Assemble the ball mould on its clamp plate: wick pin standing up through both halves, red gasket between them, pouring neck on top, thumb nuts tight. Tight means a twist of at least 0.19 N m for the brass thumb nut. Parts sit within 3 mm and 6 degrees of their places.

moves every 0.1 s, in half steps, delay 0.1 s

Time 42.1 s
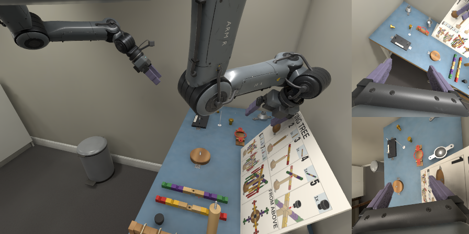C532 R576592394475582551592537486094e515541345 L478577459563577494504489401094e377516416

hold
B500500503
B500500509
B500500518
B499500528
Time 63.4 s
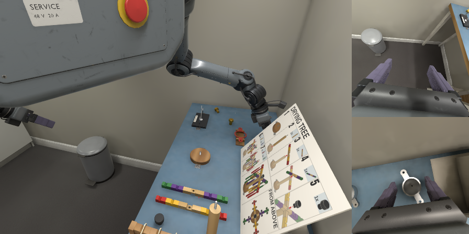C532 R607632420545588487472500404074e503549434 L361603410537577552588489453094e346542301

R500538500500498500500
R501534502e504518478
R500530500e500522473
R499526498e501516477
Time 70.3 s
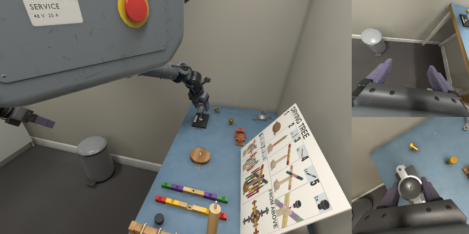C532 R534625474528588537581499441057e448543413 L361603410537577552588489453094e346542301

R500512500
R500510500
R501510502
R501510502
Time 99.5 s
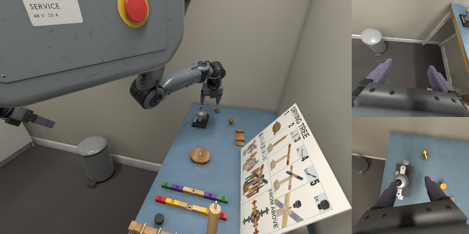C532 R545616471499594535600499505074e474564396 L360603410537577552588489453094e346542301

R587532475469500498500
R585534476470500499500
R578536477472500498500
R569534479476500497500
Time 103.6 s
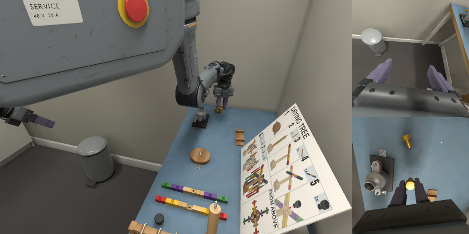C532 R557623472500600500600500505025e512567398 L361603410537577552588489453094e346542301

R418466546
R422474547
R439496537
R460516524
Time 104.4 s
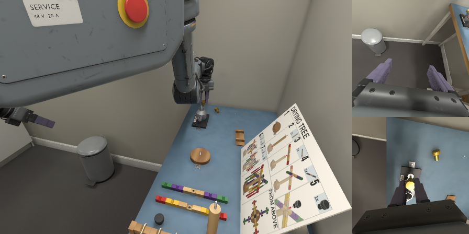C532 R536622484500600500600500505025e509566402 L361603410537577552588489453094e346542301

hold
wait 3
R501500502
hold
hold
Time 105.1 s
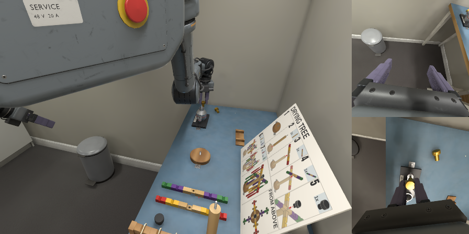C532 R537623484500600500600500505025e508566402 L361603410537577552588489453094e346542301

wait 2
R500502500
R499506498498500501500
R499508498
R500508500
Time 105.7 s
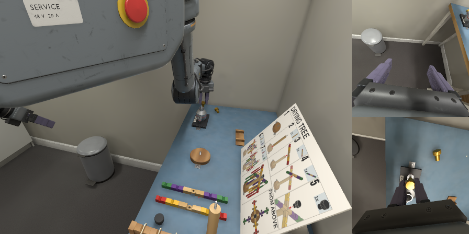C532 R536624484499600500600501505025e508566402 L361603410537577552588489453094e346542301

R500510500
R500510500
R500508500
R500508500
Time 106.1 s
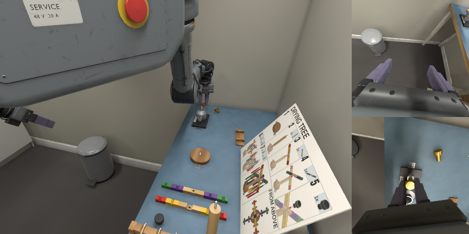C532 R537626484499600500600501505025e507566403 L361603410537577552588489453094e346542301

hold
R500500500
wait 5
R500500500500540500500
R500500500500580500500
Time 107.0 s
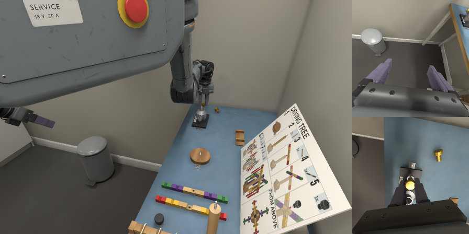C532 R537626484499600500600501505025e507566403 L361603410537577552588489453094e346542301

R500500500500594500500
R500500500500590500500
R500500500500556500500
hold
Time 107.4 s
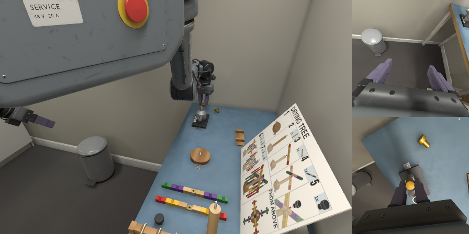C532 R537626484499600500582501443025e506565408 L360603410537577552588489453094e346542301

hold
R500500500500500500510
R500500500500500500509
hold
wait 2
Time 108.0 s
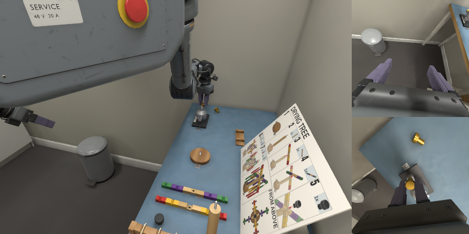C532 R537626484499600500577501437025e506564408 L361603410537577552588489453094e346542301

hold
R500500500500492500500
R500500500500456500500
R500500500500418500500
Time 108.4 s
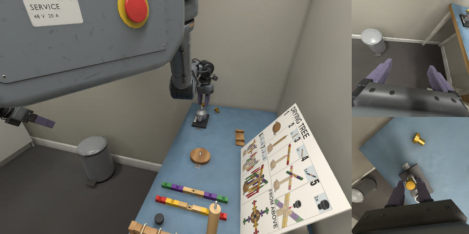C532 R537626484499600500579501439034e506564408 L361603410537577552588489453094e346542301

R500500497501402502500
R499500498501398502500
R500500500500398500500
R500500500500400500500
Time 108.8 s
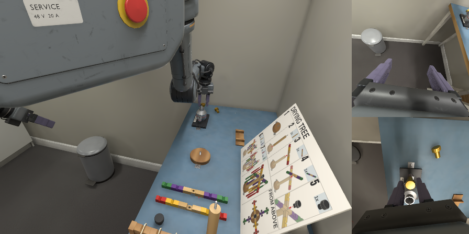C532 R536626484499600500600501504034e506566404 L361603410537577552588489453094e346542301

R500500500500400500500
R500500500500400500500
R500500500501400502500
R500500500501398502500
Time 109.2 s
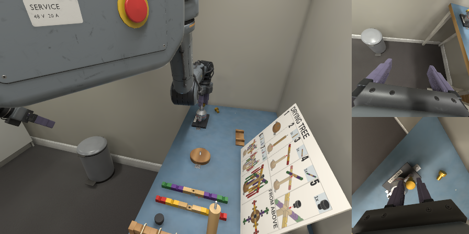C532 R536626484500600499568501573034e507567401 L361603410537577552588489453094e346542301

R500500500500398500500
R500500500500398500500
R500500500500400500500
R500500500500400500500
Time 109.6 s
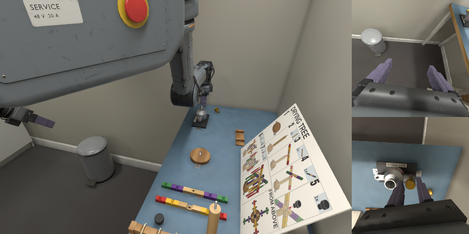C532 R537626484500600499496501600034e507567399 L361603410537577552588489453094e346542301

R500500500500398500500
R501500502500398500500
R501500502498400501500
R500500500498400501500e509494516
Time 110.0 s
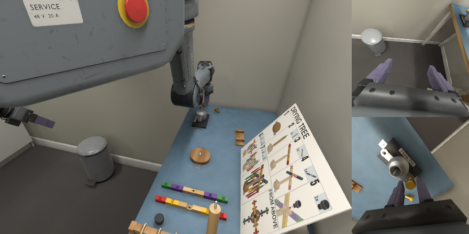C532 R537626484501600500426501568034e508567399 L361603410537577552588489453094e346542301

R498500501501398502500
R501500502501398502500
R500500500500400500500
R500498500500400500500
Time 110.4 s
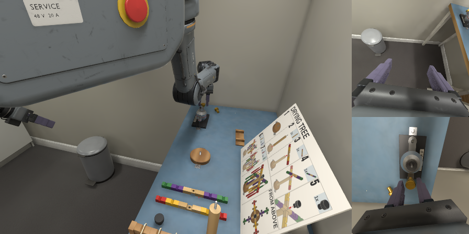C532 R537626484501600500400501496034e510566402 L361603410537577552588489453094e346542301

R500500500500400500500
R500500500500400500500
R500500500500398500500
R500500500500398500500e515494514
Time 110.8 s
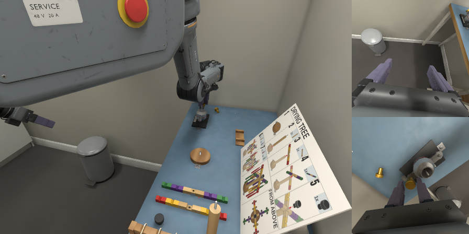C532 R537626484501600501432501427034e514564405 L361603410537577552588489453094e346542301

R500500500500400500500e500498506
R497500500500406500500e493500501
R499500498500442500500
hold
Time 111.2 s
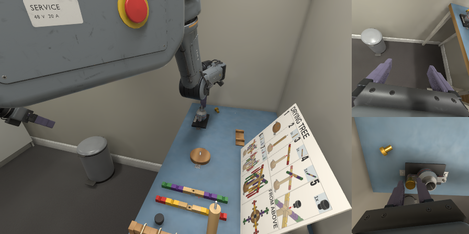C532 R536626484500600501502501400034e516563407 L360603410537577552588489453094e346542301

R501500502500498500500
R500500500500500500488
R500500500
hold
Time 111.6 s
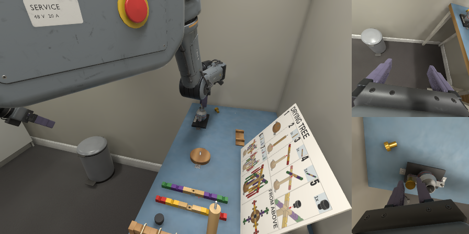C532 R537626484499600501510501401034e516563407 L360603410537577552588489453094e346542301

hold
hold
hold
R500500500500508500494
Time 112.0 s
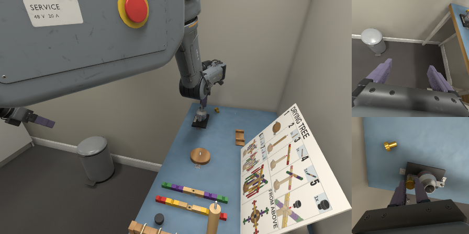C532 R537626484499600501510501400025e516563407 L361603410537577552588489453094e346542301

R500500500500546500500
R500500500500588500500
R500500500500606500500
R500500500498608501500
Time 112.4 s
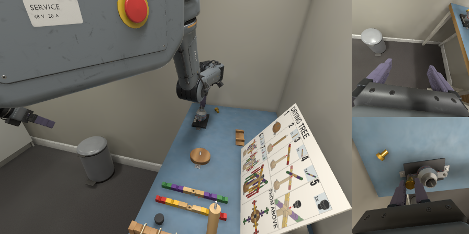C532 R537626484500600501465501406025e513565405 L360603410537577552588489453094e346542301

R500500500498608501500
R500500500500608500500
R502500499500608500500
R502500499500608500500
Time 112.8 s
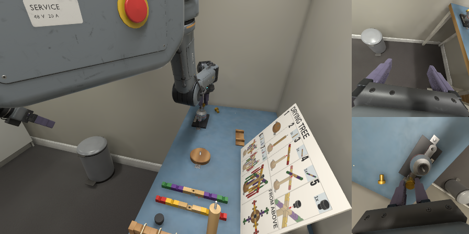C532 R537626484501600501407501463025e509566401 L360603410537577552588489453094e346542301

R500500500500608500500
R500500500500606500500
R500500500500606500500
R500500500500608500500
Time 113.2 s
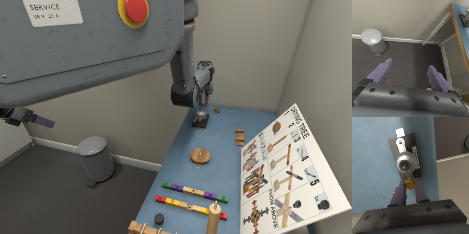C532 R537626484501600500410501543025e508567399 L360603410537577552588489453094e346542301

R500500500500608500500
R500500500501608502500
R500500500501608502500
R500500500500608500500
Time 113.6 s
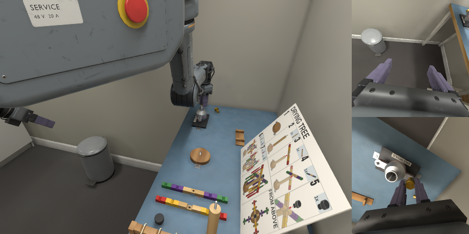C532 R537626484500600499472501596025e507567399 L360603410537577552588489453094e346542301

R500500500500606500500
R500500500500608500500
R500500500500608500500
R500500500500606500500
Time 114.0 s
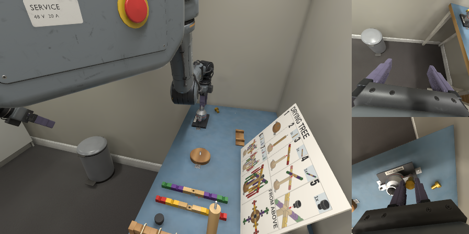C532 R537626484500600499552501585025e507566402 L360603410537577552588489453094e346542301

R500500500500608500500
R500500500500608500500
R500500500500608500500
R500500500500608500500
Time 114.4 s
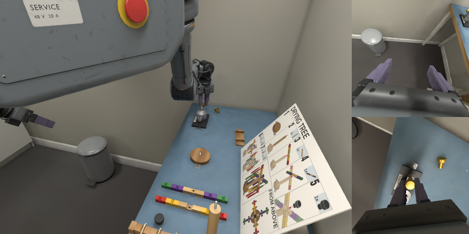C532 R537626484499600499598501519025e507565407 L360603410537577552588489453094e346542301

R500500500500606500500e490492519
R500500500500608500500e491496508
R500500500500608500500e492498507
R500500500500600500500
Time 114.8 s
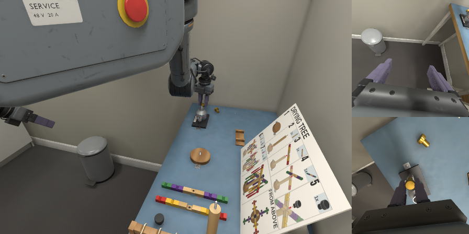C532 R537626484499600500580501440025e505563411 L360603410537577552588489453094e346542301

R500500500500562500500
hold
hold
hold
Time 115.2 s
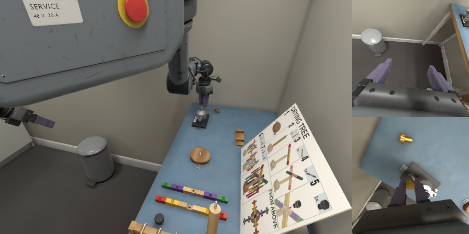C532 R536626484499600500552501415025e503562414 L361603410537577552588489453094e346542301

R500500500500500500510
R500500500500500500508
hold
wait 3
R500500500500492500500
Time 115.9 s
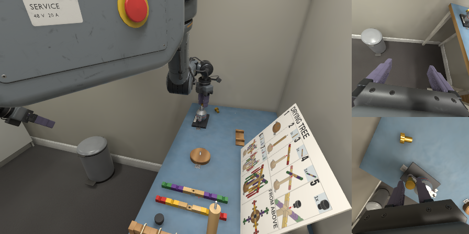C532 R537626484499600500552501415033e503562414 L361603410537577552588489453094e346542301

R500500500500456500500
R500500500500418500500
R502500499500402500500
R500500500501398502500
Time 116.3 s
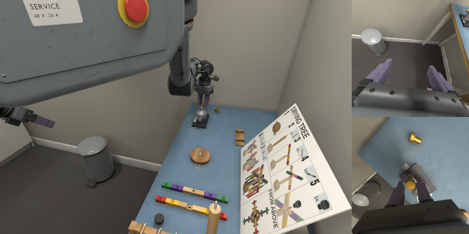C532 R537626484499600500577501437033e505563411 L361603410537577552588489453094e346542301

R500500500501398502500
R500500500500398500500
R500500500500398500500
R500500500501398502500
